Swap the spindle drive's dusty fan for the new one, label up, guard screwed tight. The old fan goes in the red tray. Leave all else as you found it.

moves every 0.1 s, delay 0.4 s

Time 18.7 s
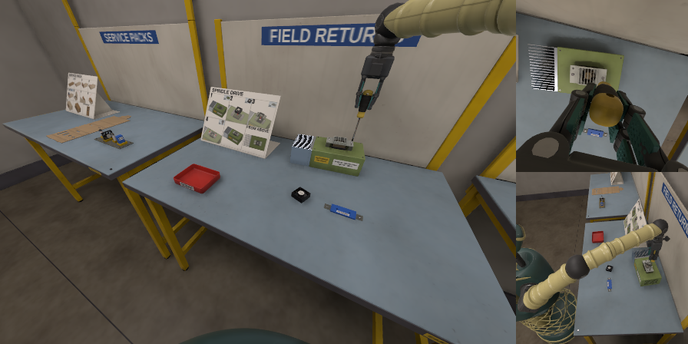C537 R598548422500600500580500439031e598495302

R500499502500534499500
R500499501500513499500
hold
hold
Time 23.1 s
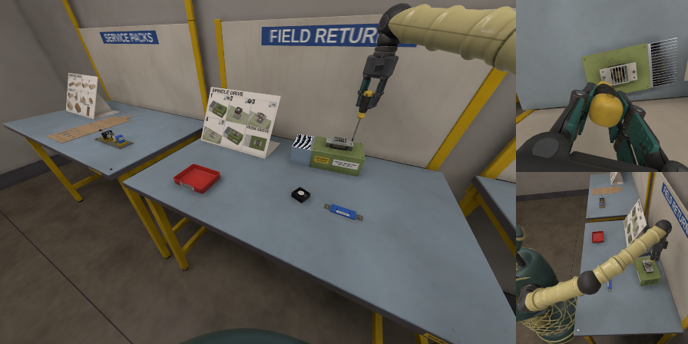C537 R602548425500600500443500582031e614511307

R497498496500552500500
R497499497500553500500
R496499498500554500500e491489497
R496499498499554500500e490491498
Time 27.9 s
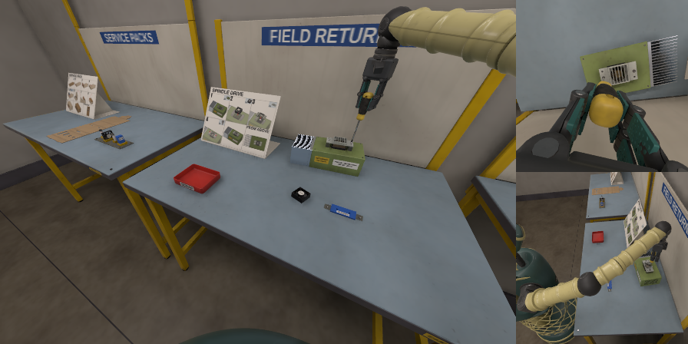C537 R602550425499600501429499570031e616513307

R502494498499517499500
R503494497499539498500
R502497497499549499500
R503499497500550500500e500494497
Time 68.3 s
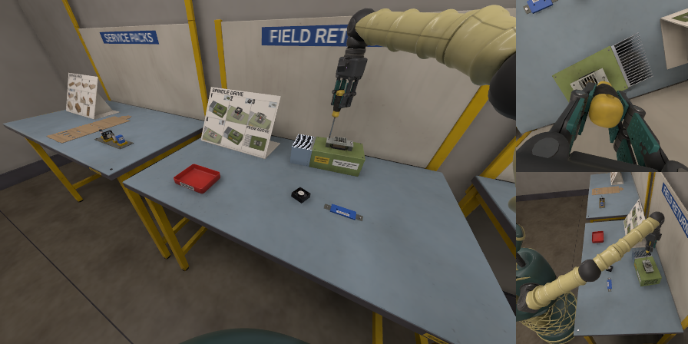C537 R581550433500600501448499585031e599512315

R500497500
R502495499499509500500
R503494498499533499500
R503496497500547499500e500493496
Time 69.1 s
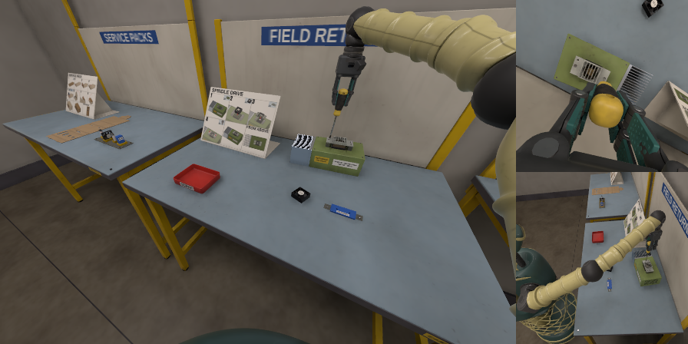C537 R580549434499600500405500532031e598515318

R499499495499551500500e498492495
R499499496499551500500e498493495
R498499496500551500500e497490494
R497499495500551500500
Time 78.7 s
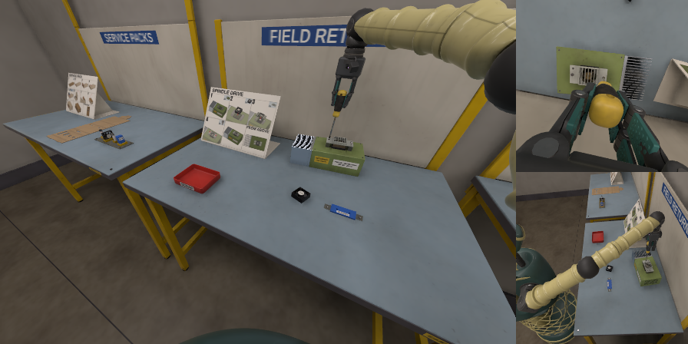C537 R580550434499600501415498553031e596509315

R509483477501536498500
R510493474501543497500
R511500473501545497500e511473470
R510503472501546497500e507475472
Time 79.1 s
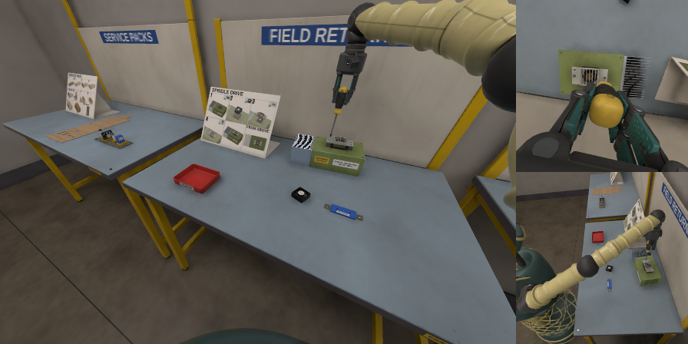C537 R581546432500600500420500559031e594507314

R511505472500546496500e500476475
R510506472499546495500
R510508473498546495500
R510510473497545495500
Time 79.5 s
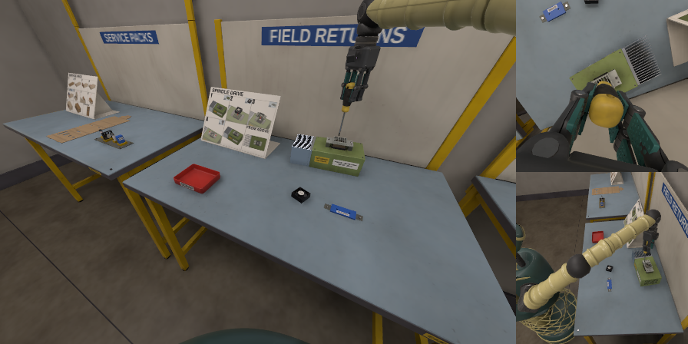C537 R585542422504600501468500595031e598495302

R511511472496545495500
R510511472495545495500
R510511472493545496500e489493496
R510512472492546496500e492496498
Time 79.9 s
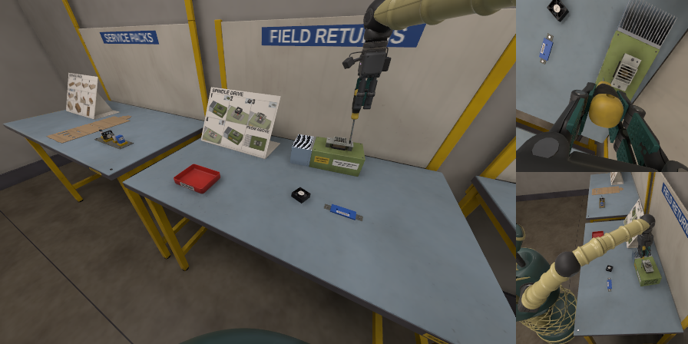C537 R590546409510599496537500593031e596485292

R510514473491546497500
R509514473491545499500
R509514473491544501500
R509515473491544502500
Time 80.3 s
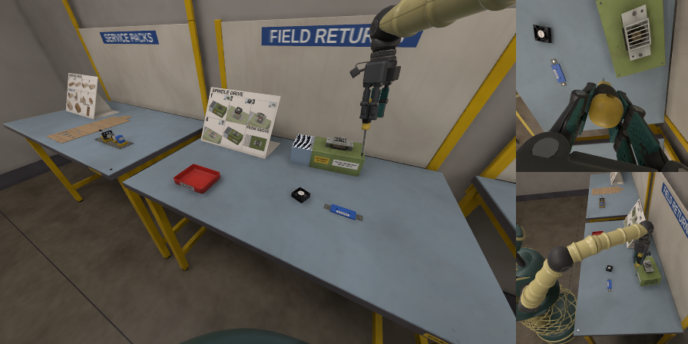C537 R595551397510598482587500549031e591480288

R509516473490545504500
R509516473490545506500
R509516474492544508500
R509517474493544509500
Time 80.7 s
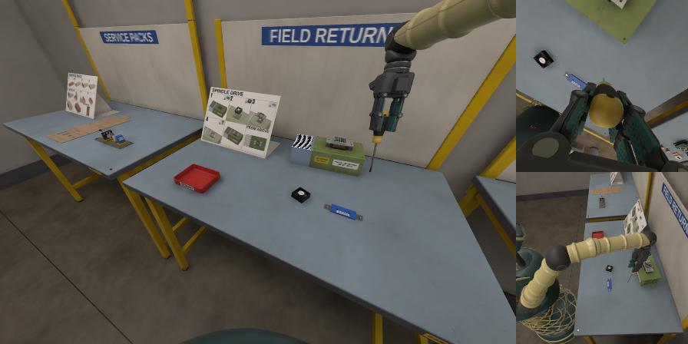C537 R599557385494595468598500482031e590478286

R509518475494544510500
R510518475496544512500
R510519475498544513500
R510521475500544513500
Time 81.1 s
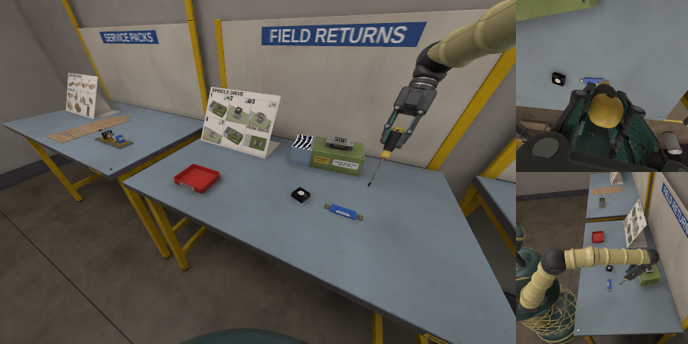C537 R603565373464588470565500424031e595476280

R510523476502544513500
R510525477504542512500
R510526482504531508500
R508526488503518504500
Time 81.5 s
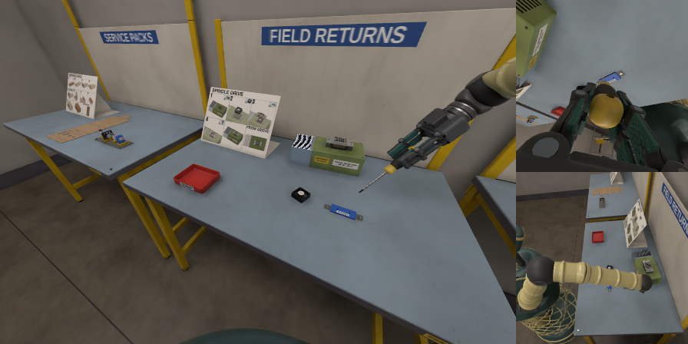C537 R607573362438578498503500400031e604472265

R507525493501508502500
R508522493
R510520492
R511521492
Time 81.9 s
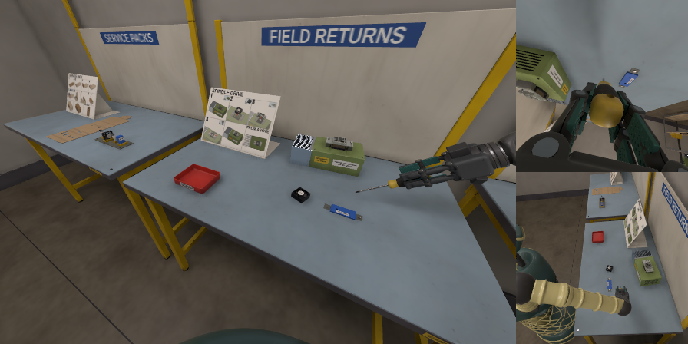C537 R612584353436566540447500415031e615470244

R511523492
R510524492
R508523493
R507524494499500498500
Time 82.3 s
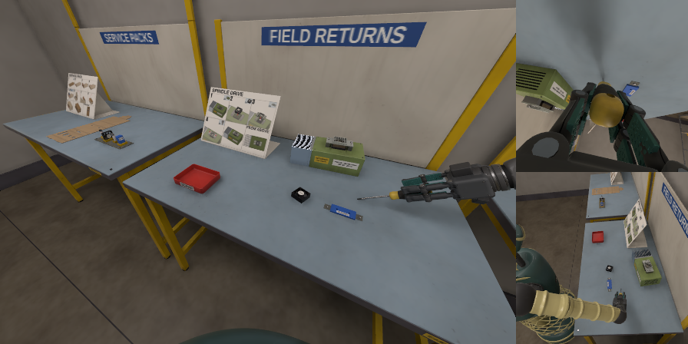C537 R616594349437564545441499419031e623474242

R506523496
R504520497
R502513499
R500505500500500499530
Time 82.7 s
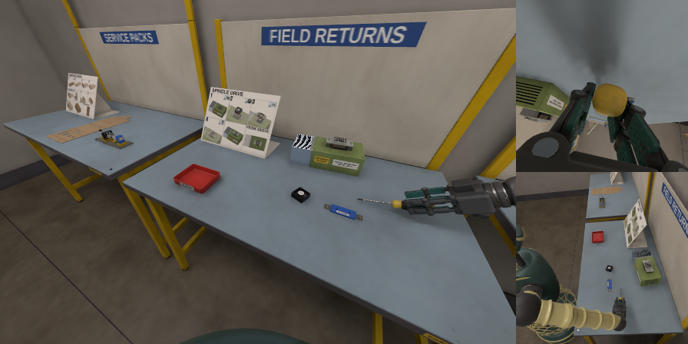C537 R620604346437563545441499419031e630479243

hold
hold
hold
hold
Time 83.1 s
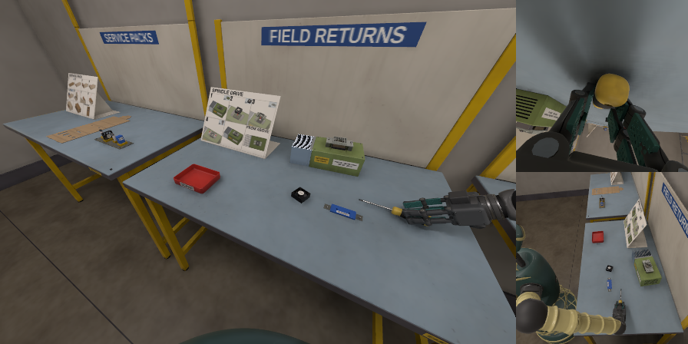C537 R622613344437564545442500419031e635484245

hold
hold
R500489500
R499477501500499500508
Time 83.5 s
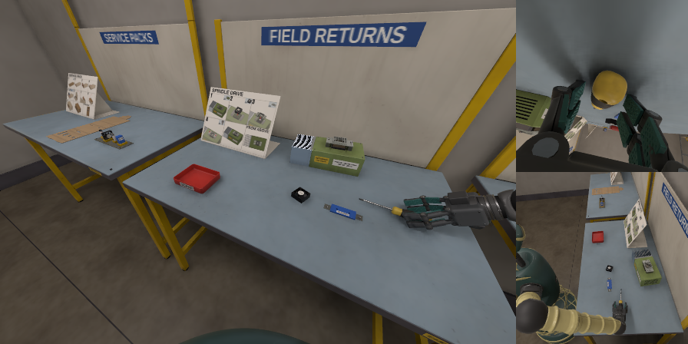C537 R622613344438564545442500419061e635484245

R496469507498491497500
R492468515496482493500
R488471526495471487500
R486475532495461484500
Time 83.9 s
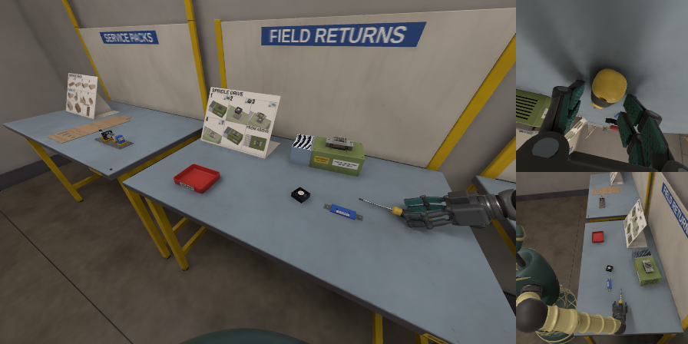C537 R622611344438564545441500419061e634483244

R485479536496457483500e454502563
R485483537499456483500
R484485536502456484500
R484486536505456485500
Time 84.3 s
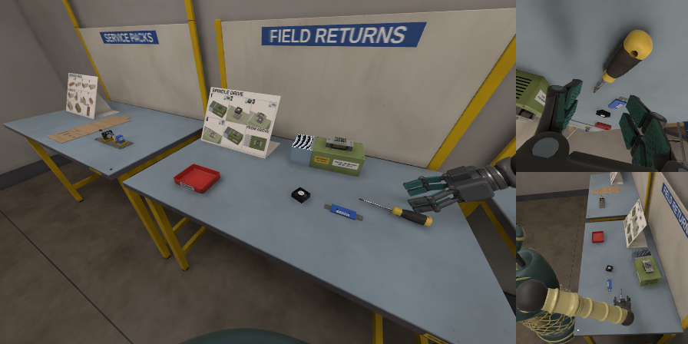C537 R619598350436573526464501407069e620476254

R485487538507456487500
R485488538508456488500
R486489538510456491500
R485488539511456493500
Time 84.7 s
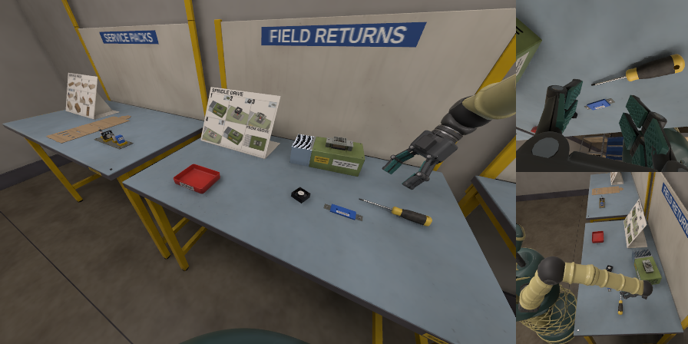C537 R613590366454588487529501404069e602478278

R485489539511456495500
R485490539511455497500
R485490540510455499500
R485490540509455501500
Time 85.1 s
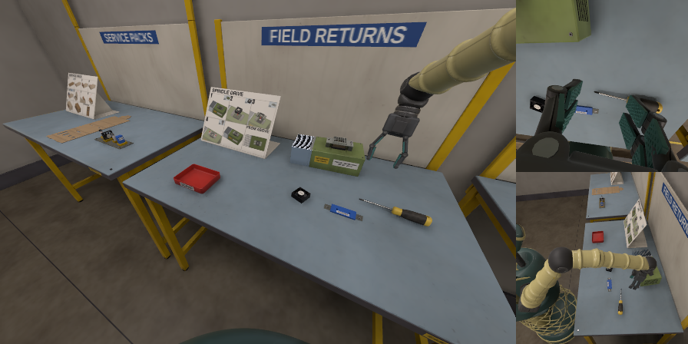C537 R607584382483596476582500443069e592481289

R484490540508455503500
R485491540507454503500
R485491540506454504500
R485492538505456504500
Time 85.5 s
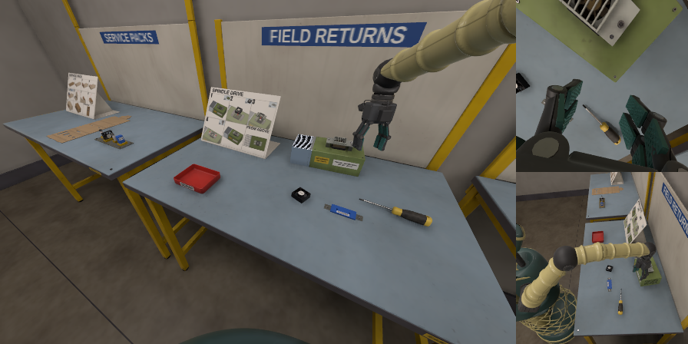C537 R601579400501599486600500508069e590484295

R487494532503464503500
R491496523502473502500
R495498512501485501500
hold
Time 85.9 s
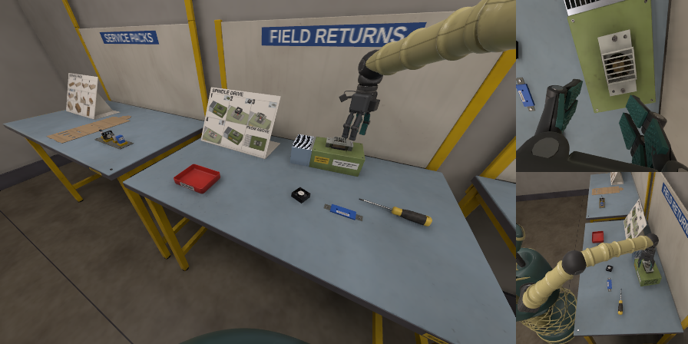C537 R594575417503600497572501570069e594493302

hold
hold
hold
R498512501
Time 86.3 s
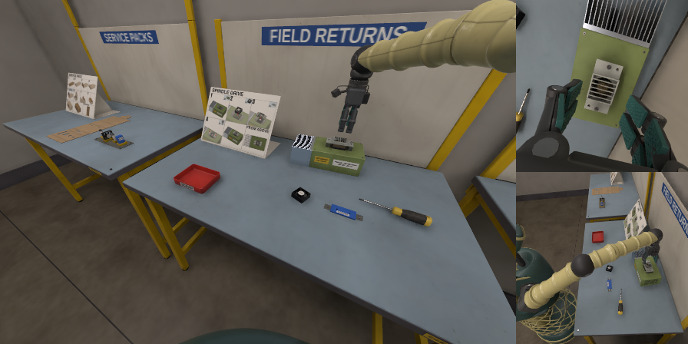C537 R590573428500600499537501593069e595501309

R497523501e506507503
R498528501e506508503
R499525500
R498520499
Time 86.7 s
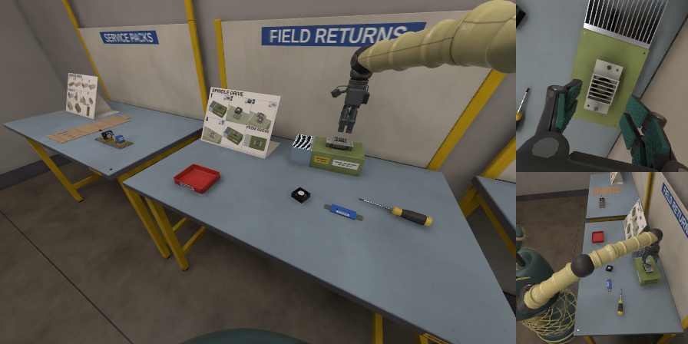C537 R590573428500600500537500593069e595501309

R499516500
R501509500
hold
hold
